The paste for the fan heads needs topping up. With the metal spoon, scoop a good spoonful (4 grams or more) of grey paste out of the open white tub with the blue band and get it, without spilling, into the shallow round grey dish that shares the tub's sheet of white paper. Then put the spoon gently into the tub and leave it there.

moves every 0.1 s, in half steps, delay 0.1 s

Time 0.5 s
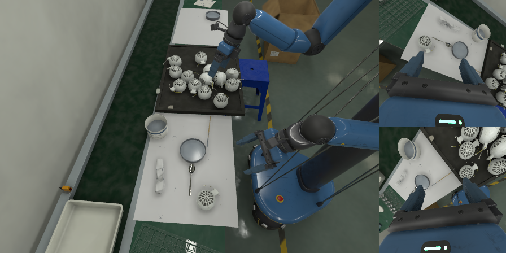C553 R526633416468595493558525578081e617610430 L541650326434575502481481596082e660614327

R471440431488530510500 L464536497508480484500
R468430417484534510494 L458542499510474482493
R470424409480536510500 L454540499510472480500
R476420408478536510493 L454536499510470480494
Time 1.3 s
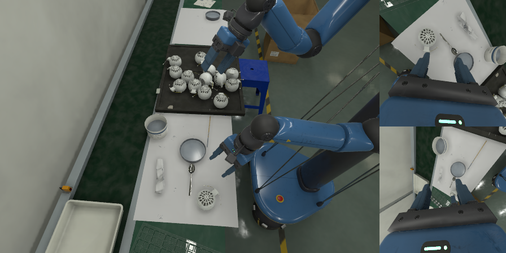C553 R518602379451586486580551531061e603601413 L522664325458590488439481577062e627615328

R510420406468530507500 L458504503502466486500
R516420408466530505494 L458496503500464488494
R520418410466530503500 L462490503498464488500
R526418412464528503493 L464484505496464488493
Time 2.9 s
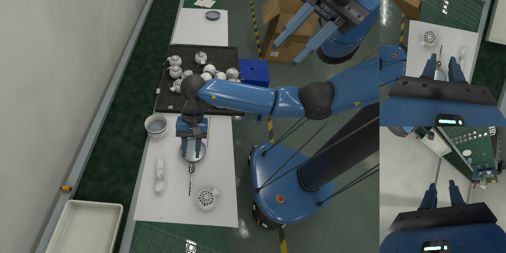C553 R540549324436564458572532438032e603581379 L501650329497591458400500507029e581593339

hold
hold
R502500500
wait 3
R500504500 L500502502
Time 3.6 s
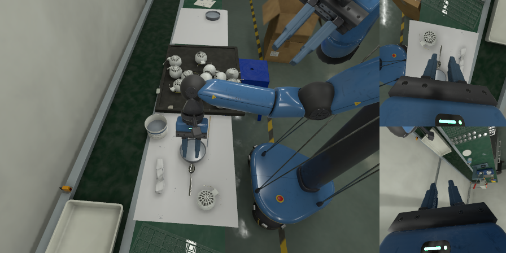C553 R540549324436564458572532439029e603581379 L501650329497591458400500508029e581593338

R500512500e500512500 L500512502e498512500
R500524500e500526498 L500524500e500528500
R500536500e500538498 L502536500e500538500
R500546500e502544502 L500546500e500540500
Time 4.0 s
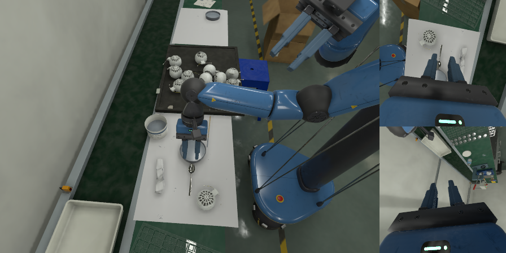C553 R540554324436564458572532439029e603586379 L501655329497591458400500507029e581598339

R500552500e504550504 L500554500e498540500
R500546500e502546502 L500546500e498540500
R500538500e500540500 L500538500e500540500
R502538500e500540500 L500538500e500538500
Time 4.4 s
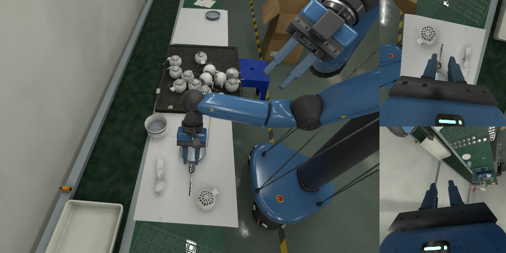C553 R540565324436564458572532439029e604596380 L501666329497591458400500507029e581607339

R502536500e500538500 L500538500e500540500
R500538500e500538498 L500536500e500540500
R500540500e500540500 L500538500e500540500
R500540500e500540500 L500540500e500540500
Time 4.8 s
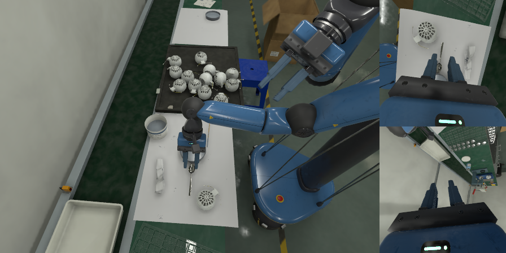C553 R540575324436564458572532439029e604605380 L501675329497591458400500508029e581615339

R500536500e500538498 L500538500e500540500
R502536500e500538498 L500538500e500540500
R502538502e500540500 L502538500e500540500
R500538500e500540500 L502536500e500540500
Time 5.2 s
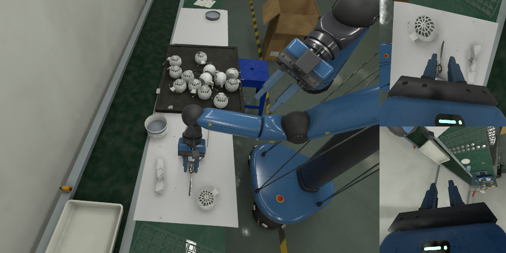C553 R540583324436564458572532439029e604614380 L501684329497591458400500507029e581624339

R500536500e500538498 L500536500e500540500
R500530500e498534496 L500530500e500540500
R500520500e496524494 L500520500e500532500
hold
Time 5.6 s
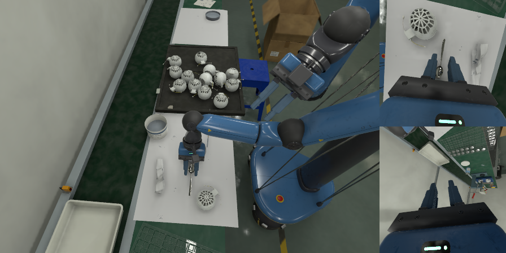C553 R540589324436564458572532439029e603621379 L501690329497591458400500508029e581633338

hold
hold
hold
hold
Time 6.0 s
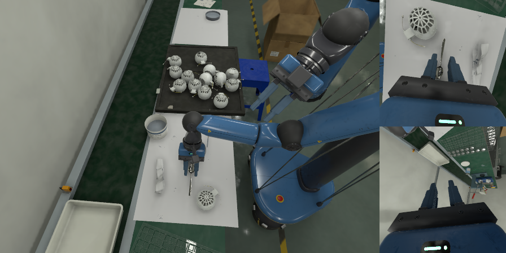C553 R540589324436564458572532439029e603621379 L501690329497591458400500508029e581633338

L500514496
L500530490
L500544484
L500552482
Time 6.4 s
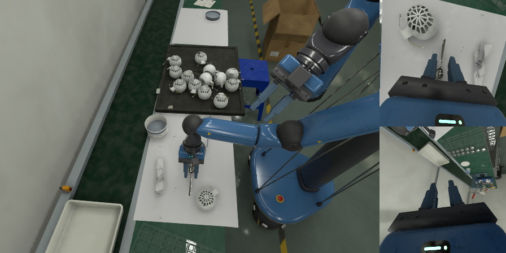C553 R540589324436564458572532439029e603621379 L501697327497591458400500507029e580632338

L500550484
L500540486
L500526492
L500516496
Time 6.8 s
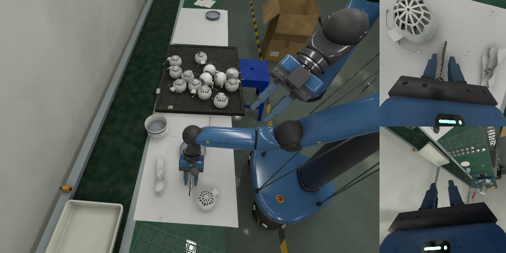C553 R540589324436564458572532439029e603621379 L500705324497591458400500507029e579631337

hold
L500502500
L500500500500500500471
hold
hold
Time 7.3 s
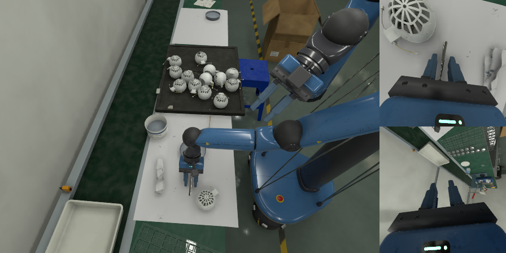C553 R540589324436564458572532439029e603621379 L500706324497591458400500508029e578630337

hold
hold
hold
hold
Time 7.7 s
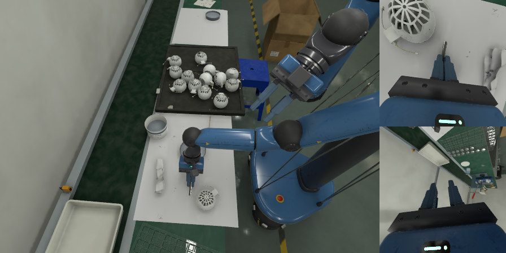C553 R540589324436564458572532439029e603621379 L500706324497591458400500508006e578630337

hold
L502490500
R500502500502500500500 L502480500
R500506500 L500466500
R500510498502500498500 L500452500
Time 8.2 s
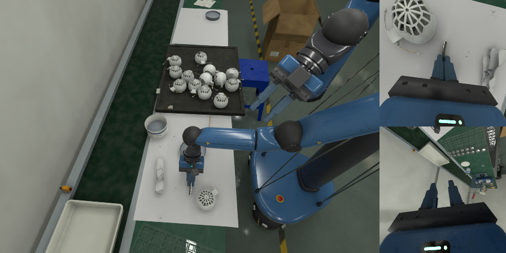C553 R540589324436564458572532439029e603621379 L500703324497591458400500508006e580632336

R498512498504500498500 L500438498
R496512498504500498500 L504434492496498500500
R498512496504500498500 L508438476486494500500
R498514496504500496500 L511446456474490502500
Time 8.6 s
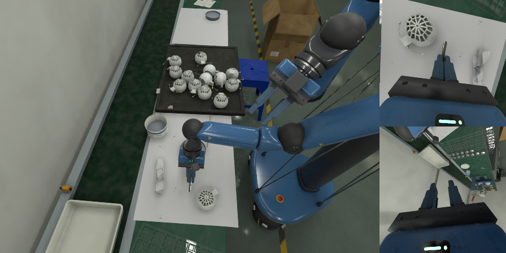C553 R539592323437567460573533440029e603621379 L501688321497589454400499506006e582634336

R498514496504500496500 L519452434458486507500
R498514498 L525456418446482511500
R498512498504500498500 L528452413438482515500
R498512496504500496500 L530444415434482517500
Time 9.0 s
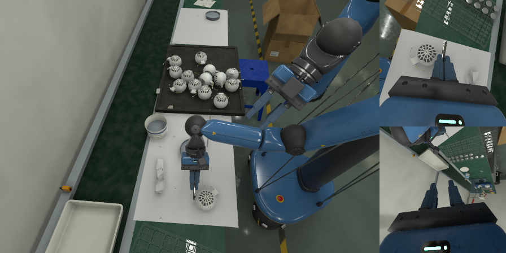C553 R538596322439569462574533441029e603621379 L506677305498566425400492495006e586637336

R498512496504500496500 L531434427432486517500
R498514498504500498500 L529426439432488519500
R500514498504500498500 L529418457432492521500
R500514498504500496500 L528412473430496521500
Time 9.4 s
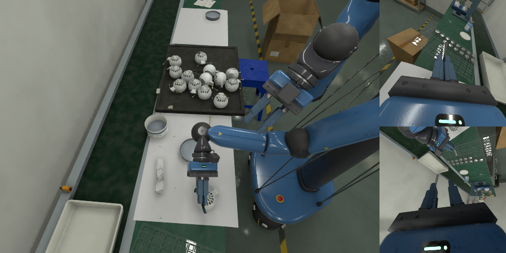C553 R538599322440572464574533442029e603621379 L513662291500522402404474494006e591641335

R498514498 L526412492430500521500
R498514498502500498500 L524412506430504521500
R500514498504500498500 L522414522432510521500
R500512498504500496500 L523416538432512521500
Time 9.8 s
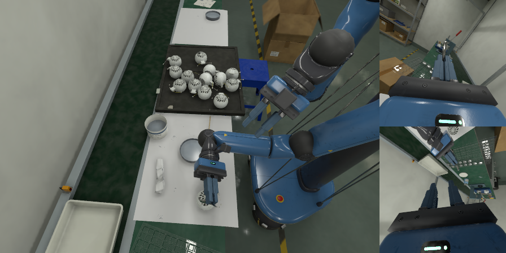C553 R537602321442574466575532442029e603621379 L518642292498472404409460514006e597644335

R500512498504500496500 L523422556432516519500
R498512498504500498500 L521432566434518517500
R498512498504500498500 L517444570440518515500
R500512498 L515456564450518513500
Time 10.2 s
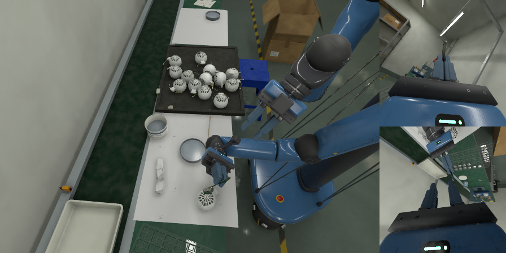C553 R537604321444576468576532443029e603621379 L522629303494434425417461540006e602647334

R500508498502500498500 L511470550464514509500
R500504500 L507482532476508504500
L504492516486504502500
hold
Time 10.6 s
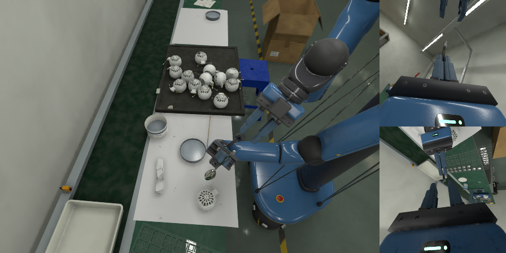C553 R537606320445577469576532444029e603621379 L524623312493418443423468556006e604648333

L500500502
hold
R500502500
R492512496502498500500
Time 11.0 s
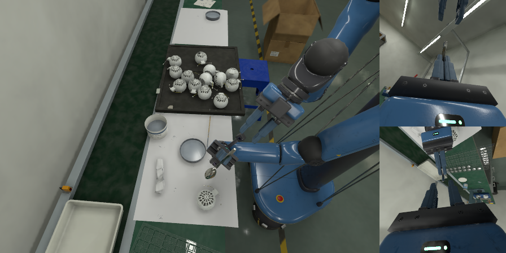C553 R537606320445577469576532444029e603621379 L524623313493418444424468556006e604648333

R484522490
R474534484502496502500
R470542483504494502500
R472540485
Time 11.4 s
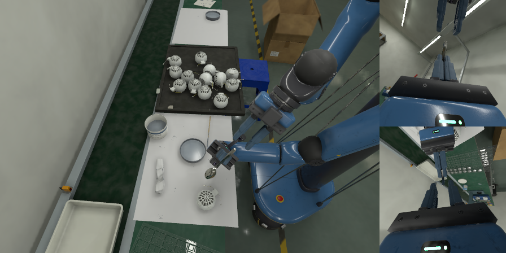C553 R531615317445578470578534447029e603622380 L524623313493418444424468556006e604648333

R476532486
R484524490
R490516494
hold
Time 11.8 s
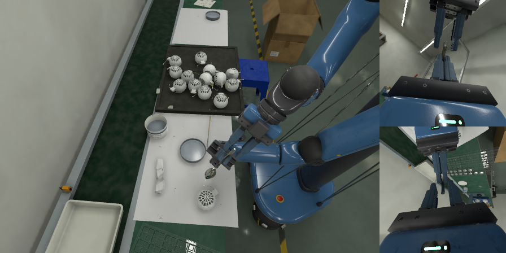C553 R527620315445578469578534447029e602622381 L524623313493418444424468556006e604648333

R498502500
R500500500500500500471
hold
R500498500
hold
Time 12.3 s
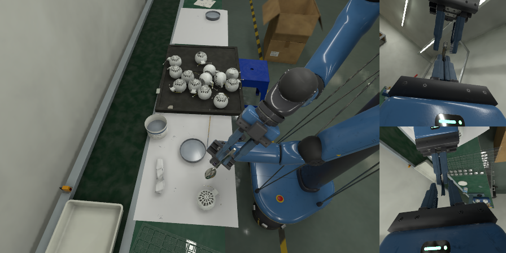C553 R527620315445578469578534447028e602622381 L524623313493418444424468556006e604648333

hold
hold
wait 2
L500498500500500500518
hold
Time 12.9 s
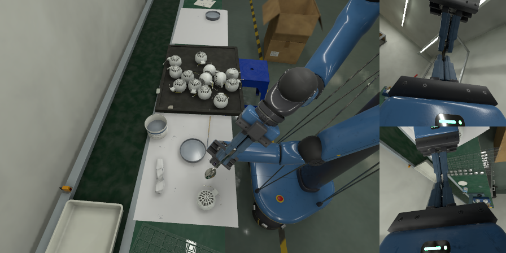C553 R527620315445578469578534447008e602622381 L524623313493418444424468556006e604648333

hold
hold
hold
hold
L502506504
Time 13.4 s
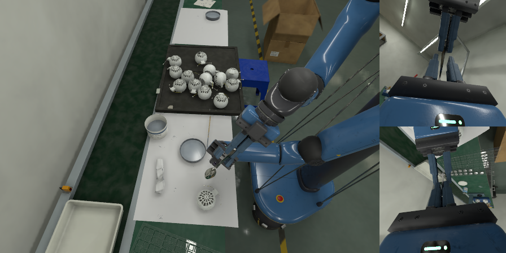C553 R527620315445578469578534447008e602622381 L524623313493418444424468556024e604648333

L502514510
R496502504502498502500 L504520506
R488506510506494504500 L506524496502498500500
R476512520514486508500 L511518472502494498500
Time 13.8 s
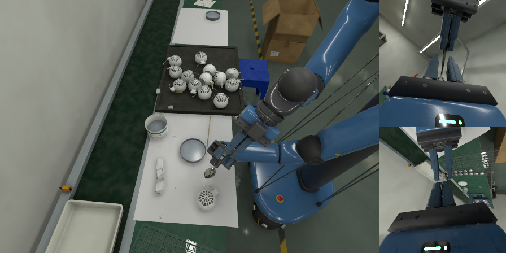C553 R525621316445578470579538452009e602622381 L525628313493418443423468555024e603648334

R463520535524478512500 L517502440502492496500
R449530549534470513500 L525490418502492496500
R441534557538464515500 L528484413502492498500
R439536563542460515500 L533482417502492498500
